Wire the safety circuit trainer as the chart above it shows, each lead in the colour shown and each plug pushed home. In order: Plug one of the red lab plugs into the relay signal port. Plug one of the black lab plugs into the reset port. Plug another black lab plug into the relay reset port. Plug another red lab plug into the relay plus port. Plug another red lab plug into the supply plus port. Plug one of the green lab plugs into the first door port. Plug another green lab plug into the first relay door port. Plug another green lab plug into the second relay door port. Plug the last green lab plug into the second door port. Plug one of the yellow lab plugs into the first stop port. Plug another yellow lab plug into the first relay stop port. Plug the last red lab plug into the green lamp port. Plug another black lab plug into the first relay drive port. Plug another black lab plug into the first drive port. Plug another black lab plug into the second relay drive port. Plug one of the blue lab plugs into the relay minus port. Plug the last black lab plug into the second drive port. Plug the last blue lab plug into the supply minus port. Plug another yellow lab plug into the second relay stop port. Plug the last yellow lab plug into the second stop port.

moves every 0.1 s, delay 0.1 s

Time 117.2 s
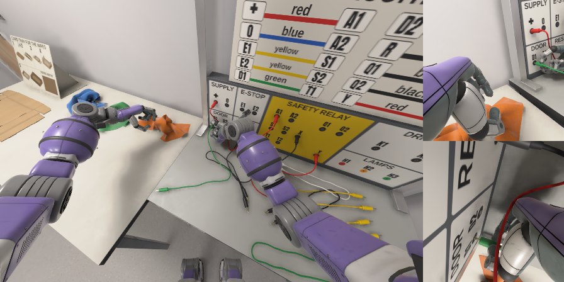C552 R500622364433518572520598494001t518534607i518555609m507545562r490543555e554598263 L436613357555583503447537424011t517471607i517434608m507456574r490460566e409579268 E500552

R503500505
R504499506
R504499508
R504499509
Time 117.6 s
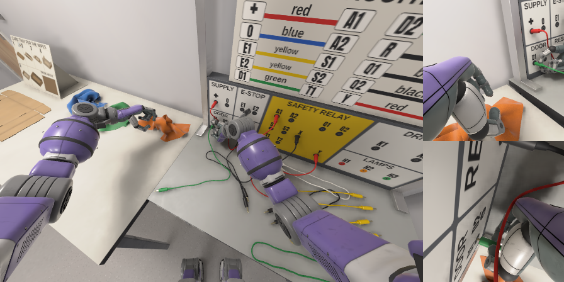C552 R501622365433518572520598494001t517534607i518555609m507545562r490543555e554598264 L436613357555583503447538424011t517471607i517434608m507456574r490460566e410579268 E500552

R505499509
R504500507
R504500506
hold
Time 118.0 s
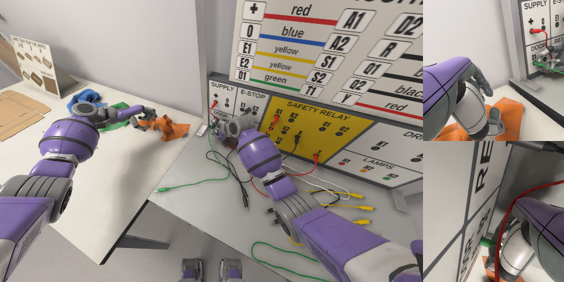C552 R501622367433518572520598494001t517534607i518555609m507545562r490543555e554597265 L436613357555583503447538424011t517471607i517434608m507456574r490460566e410579268 E500552

hold
R502500502t503520488i504481486m500500501r500499501
R500500497t502510494i502492493m500499505r500498505 L501500500
R499496487t501499499i499505498m500498510e506505491 L502500500
R497492475500499500500t501494501i499510499m499500508r500497507e510507485 L503500498500501501500
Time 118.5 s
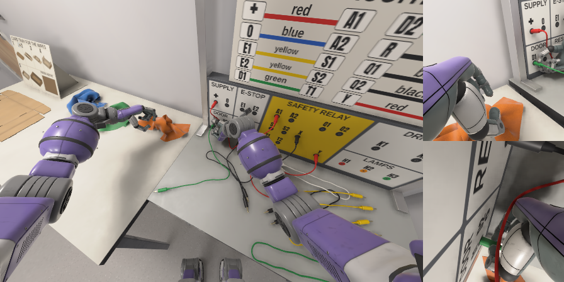C552 R501622366433518572520598494001t517534607i519556609m507545564r490542557e554598263 L436613357555583503447537424011t517471607i517434608m507456574r490460566e409579268 E500552

R492488463499494497500t500492502i499510499r500499507 L508499495500503503500
R487486457498489493500t500495501i499506500m500500502 L513499493500504504500
R484488460498481488500t500499499i500501500 L516500493499505504500
R483490465499475484500m500500501 L516500493499505505500
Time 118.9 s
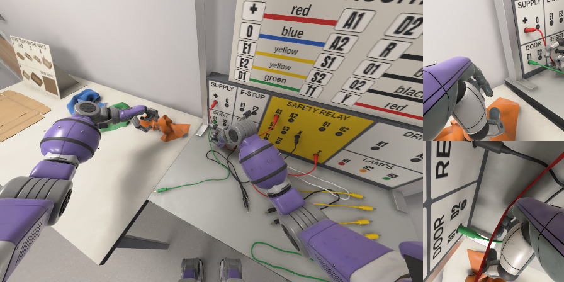C552 R497617350427524564528596495012t518528607i517567608m506544573r490540566e559601257 L440613355551586500442535426011t517471607i517434608m507456574r490460566e409580267 E500552

R483492469500472482500m500500501 L516500493499505505500
R483494470502471481500e510489519 L516500492499505504500
R482495472503471482500e508488519 L517500492500505503500
R481496472505471483500 L517500493500504503500
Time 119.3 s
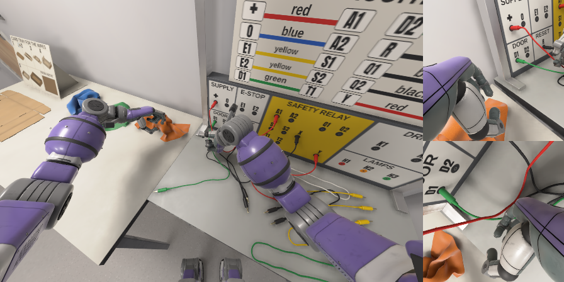C552 R490615335417545533551585513011t518528606i518566608m506544574r490540566e563596264 L447613351545589495434530431011t517471607i517434608m507456574r490460566e409580266 E500552

R480497472507471483500 L518499492500504504500
R481499473509472484500 L518500491500504504500
R480500472511471485500 L519500491500505504500
R480501473512471487500 L518500492500505504500
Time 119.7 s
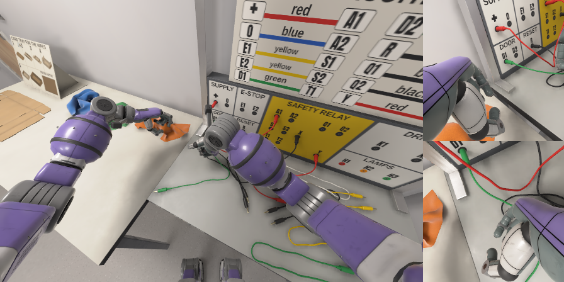C552 R483615323421561508558570541011t518528606i518566608m506544574r490540566e563594268 L453613348540591493429526434011t517471607i517434608m507456574r490460566e410581265 E500552

R480502474514472488500e501493510 L518499492500505504500
R480504474515472490500 L518500492500504504500
R481505475516472491500 L518500492501504503500
R483506477517472493500 L517500492501505503500
